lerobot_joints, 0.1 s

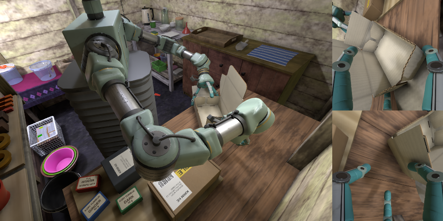R joints 60 69 -66 93 127 -90 22, 465 -377 910, 4 39 -92, 91 37 20, 92, tips 0 -52 147, 51 29 145, -45 26 147. L joints 58 21 -78 83 119 -51 17, 489 -109 882, -8 -84 -53, -84 34 -42, 142, tips 0 88 143, 70 -40 147, -78 -46 142. Torso joints 396. Base. Camera 203 -729 1435, 6 73 -68, 99 -15 -6
{"right_j1.pos": 60.4, "right_j2.pos": 68.6, "right_j3.pos": -66.3, "right_j4.pos": 93.1, "right_j5.pos": 127.0, "right_j6.pos": -90.4, "right_j7.pos": 21.7, "right_grip.pos": 65, "right_thumb_x.pos": 0.0, "right_thumb_y.pos": -51.5, "right_thumb_z.pos": 146.7, "right_index_x.pos": 50.5, "right_index_y.pos": 28.9, "right_index_z.pos": 145.4, "right_middle_x.pos": -44.9, "right_middle_y.pos": 25.9, "right_middle_z.pos": 146.7, "left_j1.pos": 58.1, "left_j2.pos": 20.7, "left_j3.pos": -77.5, "left_j4.pos": 83.3, "left_j5.pos": 118.8, "left_j6.pos": -50.8, "left_j7.pos": 16.9, "left_grip.pos": 100, "left_thumb_x.pos": 0.0, "left_thumb_y.pos": 88.5, "left_thumb_z.pos": 143.3, "left_index_x.pos": 70.2, "left_index_y.pos": -40.5, "left_index_z.pos": 146.6, "left_middle_x.pos": -78.3, "left_middle_y.pos": -46.0, "left_middle_z.pos": 141.9, "t1.pos": 396.0, "forward.pos": 0.0, "left.pos": 0.0, "turn_left.pos": 0.0}

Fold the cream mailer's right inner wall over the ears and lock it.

{"right_j1.pos": 59.9, "right_j2.pos": 67.0, "right_j3.pos": -66.1, "right_j4.pos": 95.1, "right_j5.pos": 126.2, "right_j6.pos": -88.0, "right_j7.pos": 23.6, "right_grip.pos": 67, "right_thumb_x.pos": 0.0, "right_thumb_y.pos": -53.1, "right_thumb_z.pos": 146.6, "right_index_x.pos": 52.0, "right_index_y.pos": 29.4, "right_index_z.pos": 145.9, "right_middle_x.pos": -46.5, "right_middle_y.pos": 26.6, "right_middle_z.pos": 146.8, "left_j1.pos": 58.1, "left_j2.pos": 20.8, "left_j3.pos": -77.5, "left_j4.pos": 83.4, "left_j5.pos": 118.8, "left_j6.pos": -50.7, "left_j7.pos": 17.0, "left_grip.pos": 100, "left_thumb_x.pos": 0.0, "left_thumb_y.pos": 84.6, "left_thumb_z.pos": 144.8, "left_index_x.pos": 71.5, "left_index_y.pos": -41.3, "left_index_z.pos": 145.8, "left_middle_x.pos": -74.7, "left_middle_y.pos": -41.9, "left_middle_z.pos": 143.9, "t1.pos": 396.0, "forward.pos": 0.0, "left.pos": -0.1, "turn_left.pos": 0.0}
